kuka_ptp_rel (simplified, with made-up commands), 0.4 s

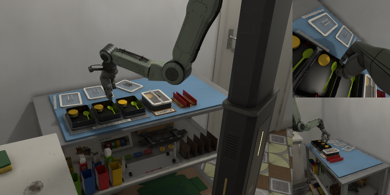R joints -8 11 88 -18 -84 38, 585 31 917, -25 5 -97, 82 -53 -24, 12, tips 19 34 149, 20 78 150, 8 53 89, -14 48 80. Torso joints 831. Base. Camera -414 986 1599, 55 -70 -45, -78 -62 1

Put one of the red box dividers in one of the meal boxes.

PTP_REL {A1 0.90, A2 -3.23, A3 -1.92, A4 3.19, A5 7.47, A6 1.54}
GRIP(12.3)
